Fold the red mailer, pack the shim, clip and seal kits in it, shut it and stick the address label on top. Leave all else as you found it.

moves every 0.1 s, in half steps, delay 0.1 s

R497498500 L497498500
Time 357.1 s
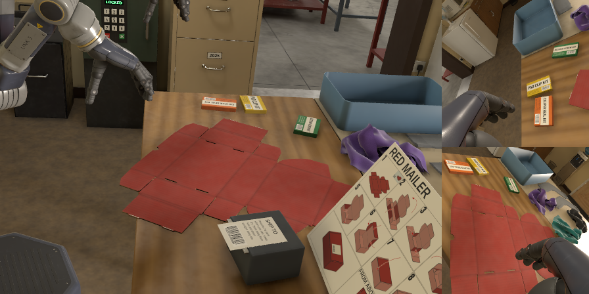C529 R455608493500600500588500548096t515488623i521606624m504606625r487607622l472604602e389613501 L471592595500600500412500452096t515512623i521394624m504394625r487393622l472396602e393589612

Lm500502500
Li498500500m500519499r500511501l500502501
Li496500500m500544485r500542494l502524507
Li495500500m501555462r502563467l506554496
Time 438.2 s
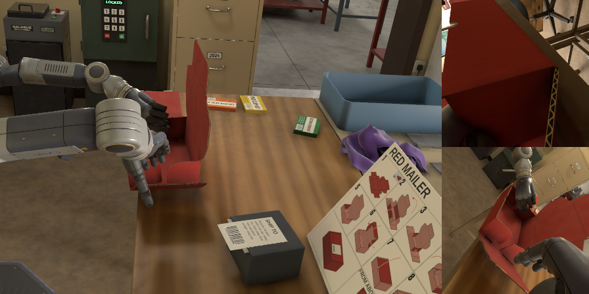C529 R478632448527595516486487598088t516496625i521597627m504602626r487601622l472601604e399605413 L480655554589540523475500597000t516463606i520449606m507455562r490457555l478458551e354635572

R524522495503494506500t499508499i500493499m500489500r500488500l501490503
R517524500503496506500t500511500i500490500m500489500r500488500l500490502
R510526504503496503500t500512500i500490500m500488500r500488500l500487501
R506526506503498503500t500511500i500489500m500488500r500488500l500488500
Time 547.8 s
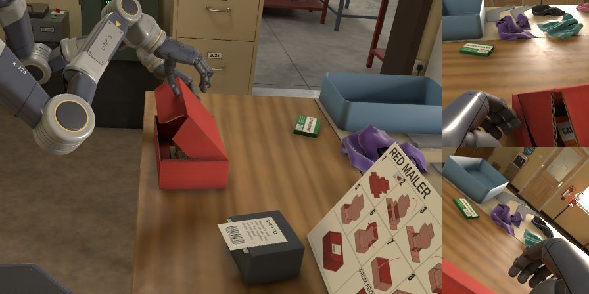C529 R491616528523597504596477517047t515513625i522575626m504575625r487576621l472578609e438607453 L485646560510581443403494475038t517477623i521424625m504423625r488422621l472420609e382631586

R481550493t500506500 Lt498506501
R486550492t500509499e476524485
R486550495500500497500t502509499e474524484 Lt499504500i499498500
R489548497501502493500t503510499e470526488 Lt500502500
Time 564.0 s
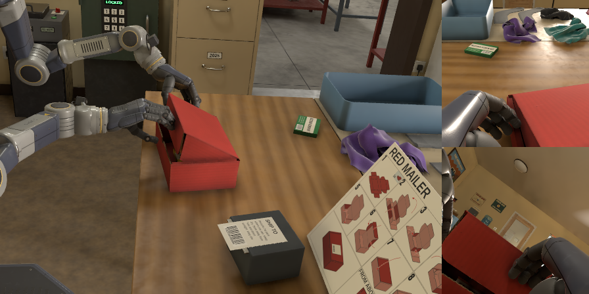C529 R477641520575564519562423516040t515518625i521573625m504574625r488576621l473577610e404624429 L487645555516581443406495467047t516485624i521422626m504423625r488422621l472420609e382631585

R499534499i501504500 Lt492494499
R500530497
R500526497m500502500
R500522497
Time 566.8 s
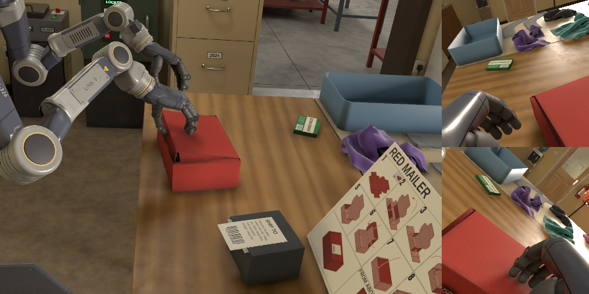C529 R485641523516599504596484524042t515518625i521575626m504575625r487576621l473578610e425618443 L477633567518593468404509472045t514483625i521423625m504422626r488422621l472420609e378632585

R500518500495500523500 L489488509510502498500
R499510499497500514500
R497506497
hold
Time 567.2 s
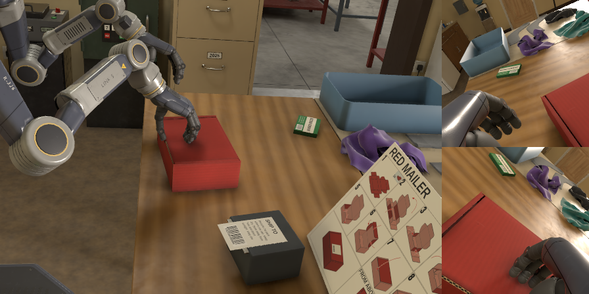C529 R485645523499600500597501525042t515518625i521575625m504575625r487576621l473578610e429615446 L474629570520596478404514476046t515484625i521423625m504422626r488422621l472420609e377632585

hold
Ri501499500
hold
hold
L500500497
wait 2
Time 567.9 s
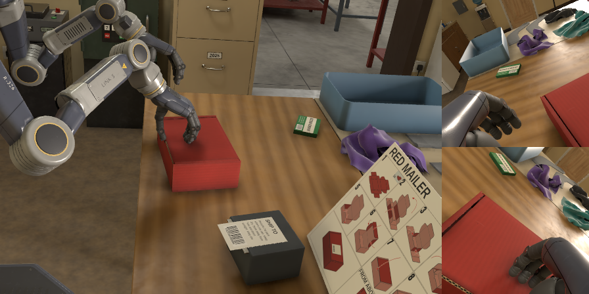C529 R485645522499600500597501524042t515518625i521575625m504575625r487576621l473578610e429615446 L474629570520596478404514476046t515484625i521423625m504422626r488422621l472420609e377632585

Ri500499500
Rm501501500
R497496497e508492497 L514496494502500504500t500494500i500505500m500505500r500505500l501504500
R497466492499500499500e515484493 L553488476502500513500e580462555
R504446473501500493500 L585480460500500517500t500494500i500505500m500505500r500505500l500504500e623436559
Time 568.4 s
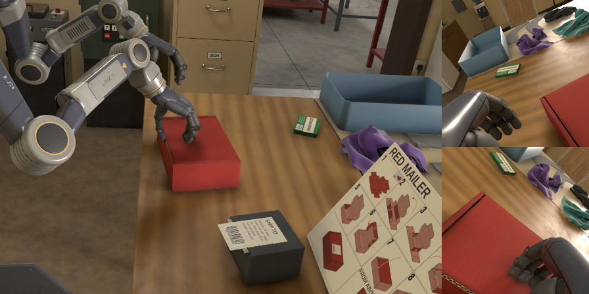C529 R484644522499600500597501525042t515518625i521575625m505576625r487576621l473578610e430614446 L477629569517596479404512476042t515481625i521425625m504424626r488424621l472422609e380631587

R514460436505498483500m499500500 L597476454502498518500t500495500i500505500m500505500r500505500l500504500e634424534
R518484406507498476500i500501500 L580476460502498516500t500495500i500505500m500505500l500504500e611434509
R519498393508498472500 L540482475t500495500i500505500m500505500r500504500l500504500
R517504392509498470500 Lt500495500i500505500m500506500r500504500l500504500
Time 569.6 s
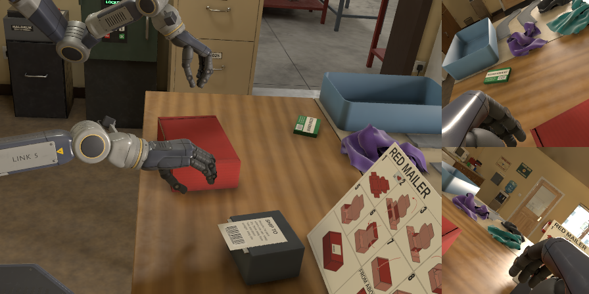C529 R500639462553583517579444524042t515518625i521575625m504576625r487576621l473578610e383619414 L495624560505598480403500475005t515463624i521442625m504443626r488441621l472440610e407615595

R522506393509498473500
R522506393509498473500
R523506395509498470500
R518504415506498473500
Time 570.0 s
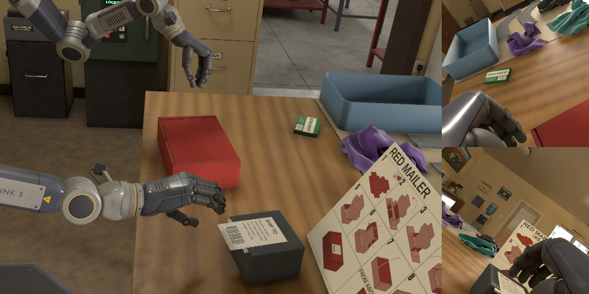C529 R506641438569569523566428521042t515518625i521575625m504576625r487576621l473578610e383602398 L495624560505598480403500475003t515462625i521444625m504444626r488444621l472441609e407615595

R508500457504498484500
hold
hold
hold
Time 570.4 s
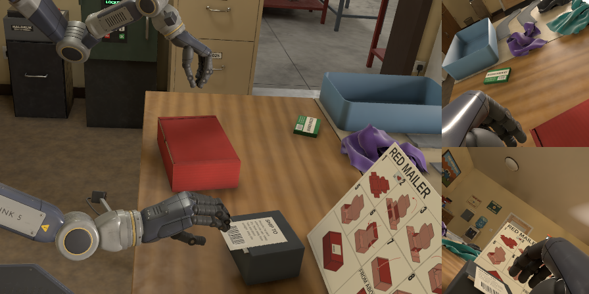C529 R508641430575561525558421520042t515518625i521575625m504576625r487576621l473578610e387598396 L495624560505598480403500475003t515462625i521444625m504444626r488444621l472441609e407615595

R499498501
hold
L497498503
hold
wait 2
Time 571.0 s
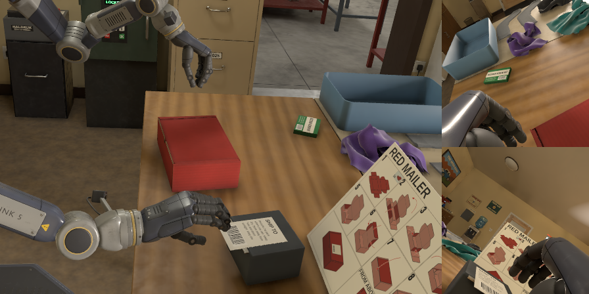C529 R508641430575561525558421520042t515518625i521575625m504576625r487576621l473578610e387598396 L495624560505598480403500475003t515462625i521444625m504444626r488444621l472441609e407615595

R516512507t500505500i500495500m500495500r500495500l500497500
R534526513
R539526518t500505500i500495500m500495500r500495500l500496500
R534516513t500505500i500495500m500495500r500495500l500496500
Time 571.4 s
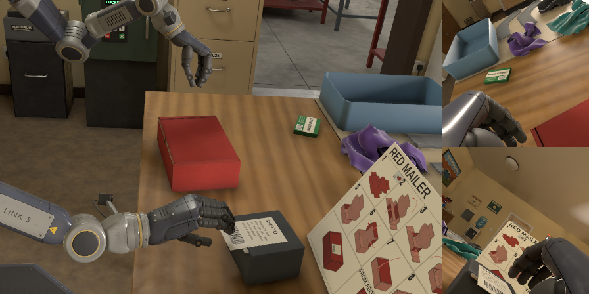C529 R512644431575561526558421520035t515521625i521572625m504572625r487572621l473575609e392600398 L495624560505598480403500475003t515462625i521444625m504444626r488444621l472441609e407615595

R520508508t500505500i500495500m500495500r500495500l500496500
R509500505t500505500i500495500m500495500r500495500l500496500
Rt500505500i500495500m500495500r500495500l500495500
R499498501t500505500i500495500m500495500r500495500l500495500
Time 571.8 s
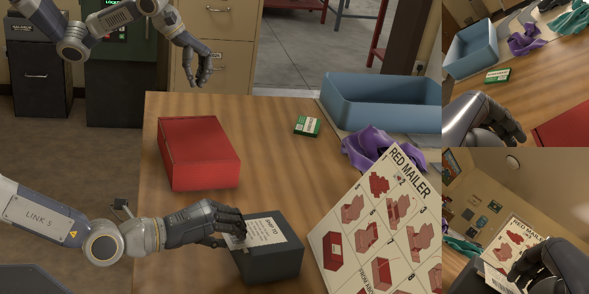C529 R517647433575561525558421520024t515527625i521566625m504566625r488566621l473571610e397602400 L495624560505598480403500475003t515462625i521444625m504444626r488444621l472441609e407615595

Rt500505500i500495500m500495500r500495500l500495500
Rt500505500i500495500m500495500r500495500l500494500
Rt500505500i500495500m500495500r500495500l500494500
Rt500505500i500495500m500495500r500495500l500494500
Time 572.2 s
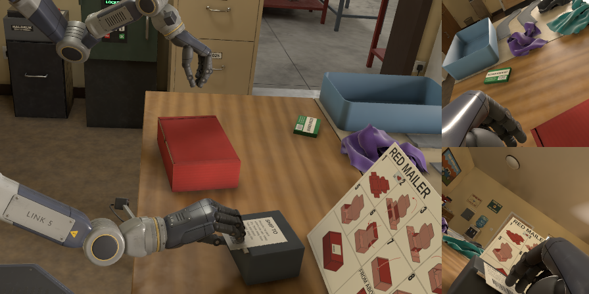C529 R517647433575561525558421520012t515533625i521560625m504560625r487560621l473564610e397602400 L495624560505598480403500475003t515462625i521444625m504444626r488444621l472441609e407615595

Rt500505500i500495500m500495500r500495500l500494500
Rt500505500i500494500m500495500r500495500l500494500
Rt500503500i500499500m500499500r500495500l500494500
Rt501513495i499493497m500496498r500496500l500495500
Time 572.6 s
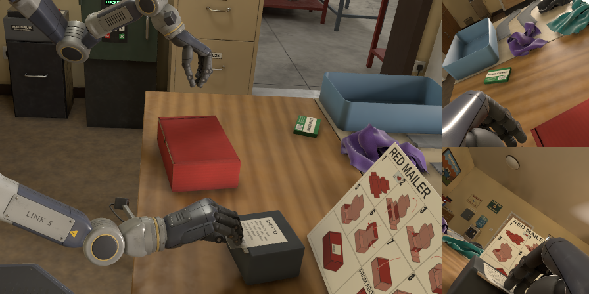C529 R517647433575561525558421520003t515537625i522555626m504555626r487554622l472556610e397602400 L495624560505598480403500475003t515462625i521444625m504444626r488444621l472441609e407615595

Rt503526488i498487494m501493496r501496499
R500498500t505533482i498481491m501490494r501494497
R500492500t504529484m501490494r501493497
R501482501t504528485i499480490m501489494l500499500
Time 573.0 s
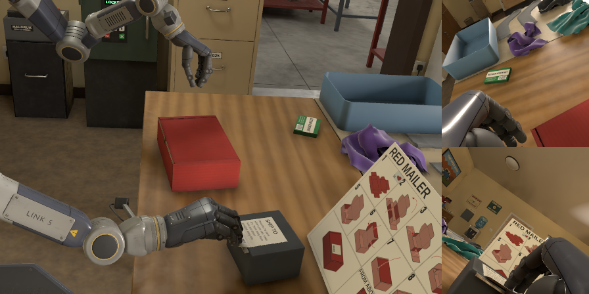C529 R517646433575561525558421520000t515543623i521554625m504554625r487552622l472552610e397602400 L495624560505598480403500475003t515462625i521444625m504444626r488444621l472441609e407615595

R501474501i498481491r501493497
R501468501m500490495
R506462503i500480490
R510456507
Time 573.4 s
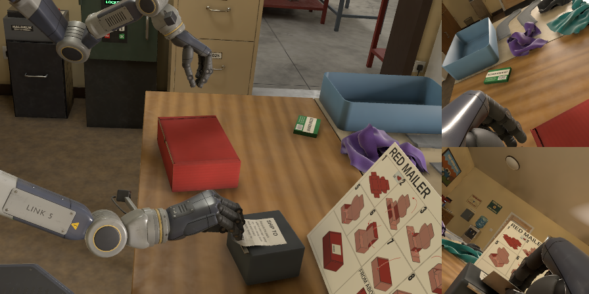C529 R518641433575561525558421520000t515544622i518554625m505553624r488547620l472551610e397600399 L495624560505598480403500475003t515462625i521444625m504444626r488444621l472441609e407615595

R512454508
R512450508
R510444507t503526487r500500501
R507440504
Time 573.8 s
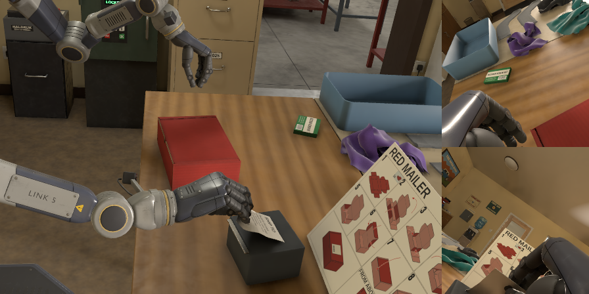C529 R521632434575562525558421520000t516545622i521554625m503553625r488545619l472551610e398597397 L495624560505598480403500475003t515462625i521444625m504444626r488444621l472441609e407615595

R507438504
R506440511
R494462547
R478488584500502500500
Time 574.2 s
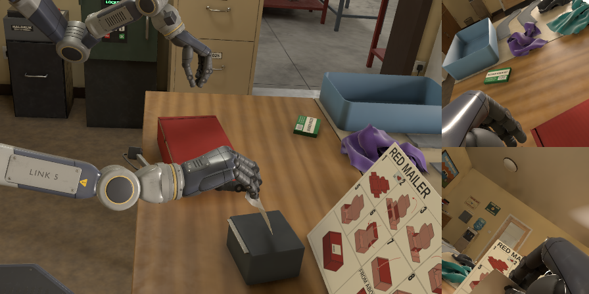C529 R523619436575561525558421520000t515545623i521554625m503553625r488546620l472551610e398592395 L495624560505598480403500475003t515462625i521444625m504444626r488444621l472441609e407615595

R473498601
R473496601499502499500
R473498601499502499500
R473498601500502500500
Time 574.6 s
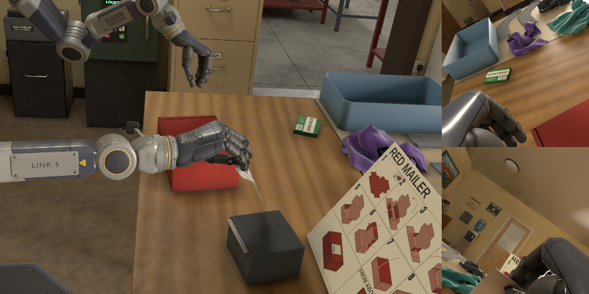C529 R519618455575562524559421519000t515545623i521554625m503553625r488546620l472551610e394611407 L495624560505598480403500475003t515462625i521444625m504444626r488444621l472441609e407615595

R474498600500502500500t503525487m501490495r500499500
R474498600500502500500
R473498601501504499500
R473500601
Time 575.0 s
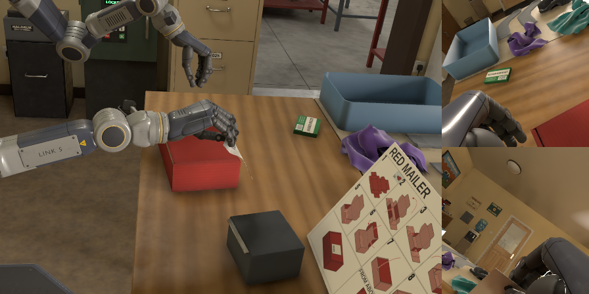C529 R513617477575562523559421518000t515545623i521554625m503553625r488545620l472551610e390629432 L495624560505598480403500475003t515462625i521444625m504444626r488444621l472441609e407615595

R471502600500502500500t502524487r500501500
R471500597500502500500
R472500598500502500500
R474498600499502499500m502489494r500499500
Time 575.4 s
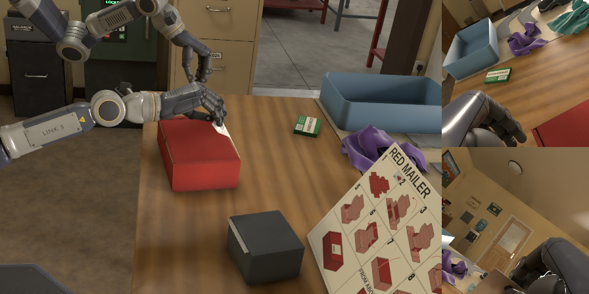C529 R508618499576562521560422517000t515545623i521554625m503553625r488545620l472551610e387635452 L495624561505598480403500475003t515462625i521444625m504444626r488444621l472441609e407615595

R474498600499502499500
R475496593501502499500
R483496558t502524488i498479490r500501500
R492496520
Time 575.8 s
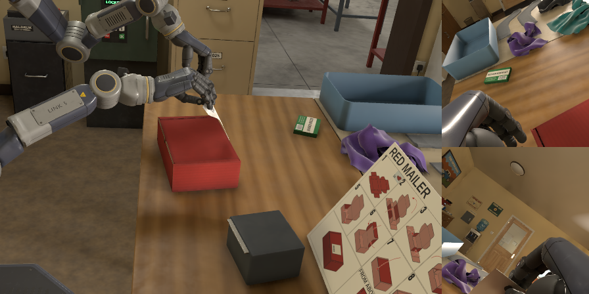C529 R502618520576562520560422516000t515544622i521554625m505553625r488545620l472551610e392634457 L495624560505598480403500475003t515462625i521444625m504444626r488444621l472441609e407615595

hold
Ri497480490r500499500
hold
hold
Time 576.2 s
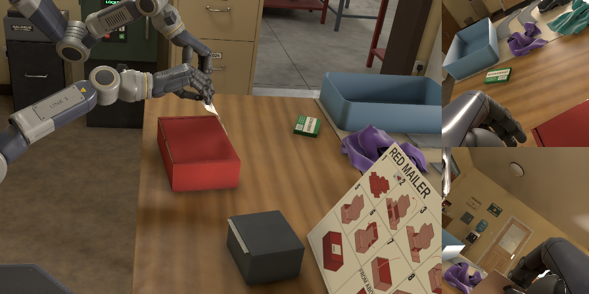C529 R502618522576562520560421515000t516544623i522553625m505553625r488546620l472551610e393634457 L495624560505598480403500475003t515462625i521444625m504444626r488444621l472441609e407615595

R497498500r500501500
R496496499
hold
R496498499r500499500
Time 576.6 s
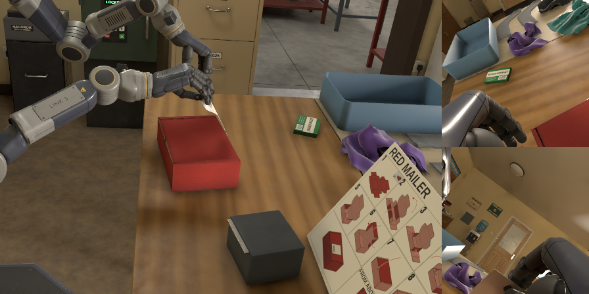C529 R501617522576562520560421516000t516544623i522553625m505553625r488545620l472551610e393634457 L495624561505598480403500475003t515462625i521444625m504444626r488444621l472441609e407615595

hold
hold
R499514499t501524488r500501500
R499528499 L500500494501500501500
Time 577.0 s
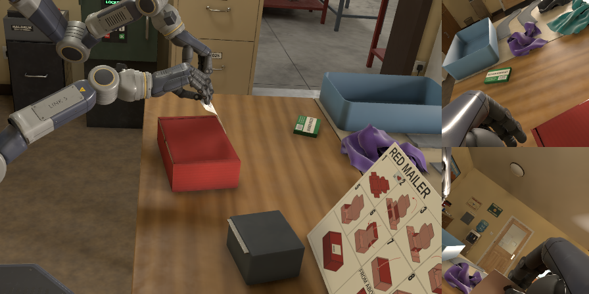C529 R501617522576562520560421516000t516544623i522553625m505553625r488545620l472551610e393634457 L495624560505598480403500475003t515462625i521444625m504444626r488444621l472441609e407615595

R497530500 L511504469506500503500
R496526499m500488493r500499500 L524506440510500501500
R496524496 L531508424511500503500
R493526496 L531510424513500504500
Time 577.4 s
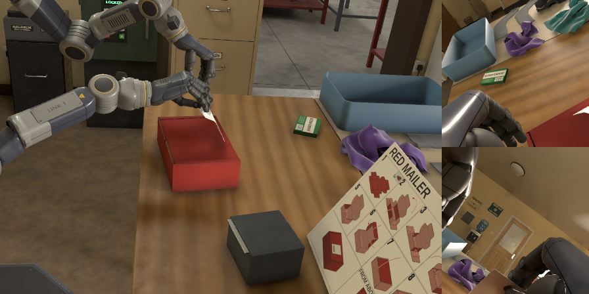C529 R501623522576562520560421516000t516544623i522553625m505553625r488546620l472551610e390635457 L498625554504598483403500475003t515462625i521444625m504444626r488444621l472441609e412613592

R484524496i497479489r500501500 L529510426513500504500
R476524493 L531508427511500503500e550464454
R473524491 L531510427511500503500e546462449
R473526494m501489494r500499500 L528514430511500503500e540464444
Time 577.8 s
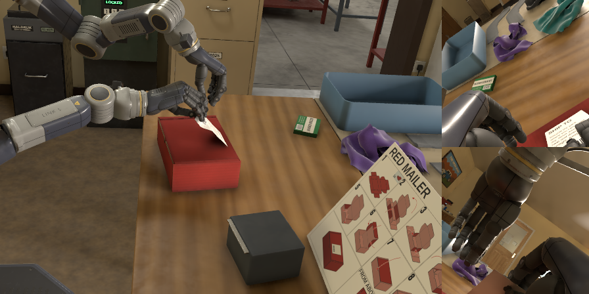C529 R498629522576562520560421516000t515544623i522553625m504553625r488546620l472551610e385635457 L505628538501600492403499475003t515462625i521444625m504444626r488444621l472441609e423606582

R473528494 L523526441509500503500
R474530495 L517540459506500500500
R477530495t502524488r500501500 L508550480
R479530496 L500554494
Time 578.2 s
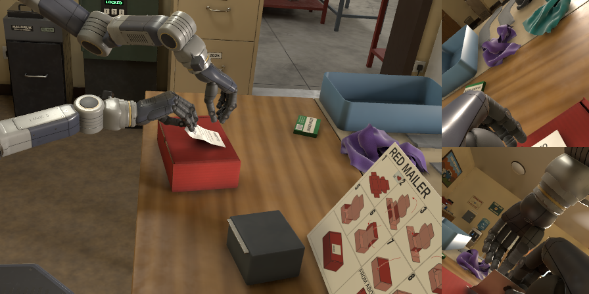C529 R493635520576562520560421516000t515544623i522553625m503553625r488545620l472551610e377635457 L511634526498600499403498475003t515462625i521444625m504444626r488444621l472441609e429601572

R480528498 L497544500
R484524496r500499500 L497532500
R490514496 L497522500
R494508497 L499518501
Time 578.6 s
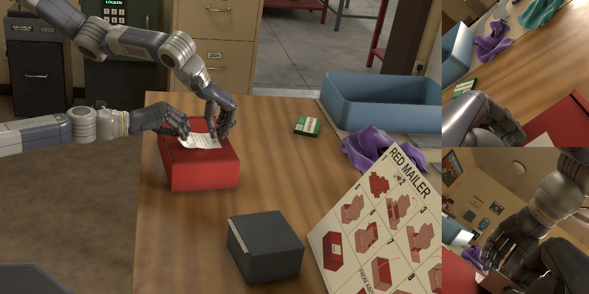C529 R489641519576561520559421516000t516544623i522553625m503553625r488546621l472551610e372635457 L511643525499600499403499475003t515462625i521444625m504444626r488444621l472441609e427604570

hold
hold
hold
R501500499500502500500t500512495i498489495m501494497r500499500 L499518501m500499500
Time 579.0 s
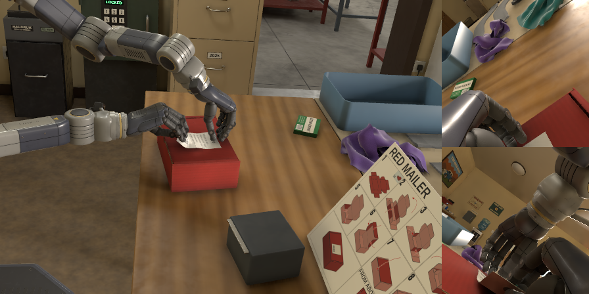C529 R488642519576561520559421516000t516544623i522553625m503553625r488546621l472551610e371635457 L511644525500600499403499475003t515463625i521445625m504445625r488444621l472441609e427604570

R501496499t500499500i500499500m500499500r500499500 Lt501499499i500499500
R503494497t500499500i500502500m500502500r500502500l500502500 L497520503t501498499
R503494497t500498500i501503500m500503500r500504500l500503500
R499494499500502500500t500497500i500504500m500504500r500505500l500505500
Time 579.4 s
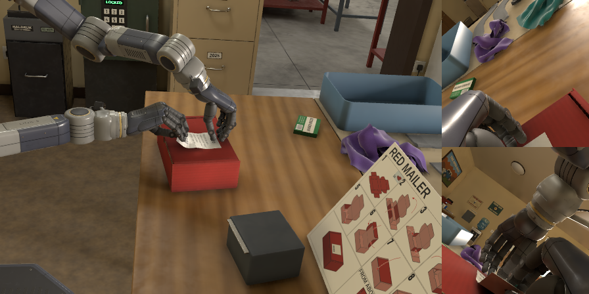C529 R488641519577561520559421515000t516542623i522554626m503554625r488546621l472551610e372635457 L511644525500600499403499475004t514464624i521445625m504444625r488444621l472441609e427604570

R494494497t499491500i500508500m500508500r500512500l500510500
R487494496t498481501i500514500m500513500r500517500l500518500
R477492495t498480500i499512500r500514500 Lt502497500
R463490492t498483499m500507500r500510500 Lt502496500i500498501
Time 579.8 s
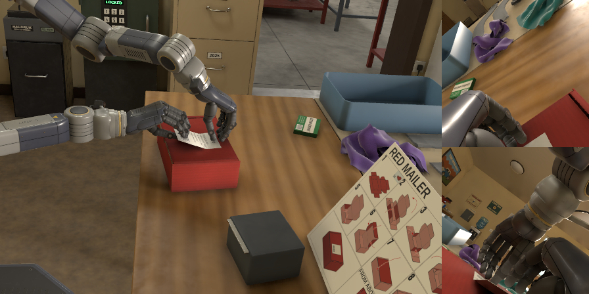C529 R488640518577561519560421515015t517532624i522562625m503563625r488558621l472562610e371635457 L512644525499600499403499475004t514464624i521445625m504444625r488444621l472441609e427604570

R452494490t498488499r500506500l500504499e444488507 L494518503
R445508486
R443522481t499498500
R444530480t500501500
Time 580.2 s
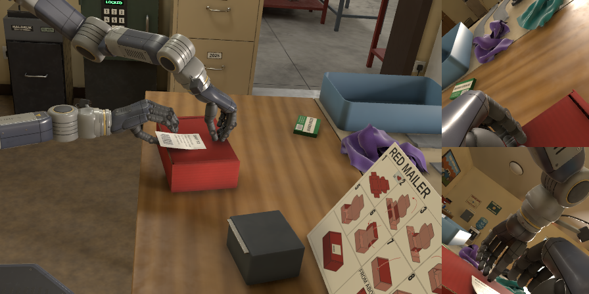C529 R478640516577561519559421515040t514515623i521570625m503570625r487569621l472572609e359633458 L512644525500600499403500475001t516461624i521445625m504444625r488444621l472441609e427604570

R446534479t500503501 Li500497501
R464540485t501505501 Lt500500499i500496501
R486548495t501506501 Lm500499501
R503550500t501505500 Lt500501500
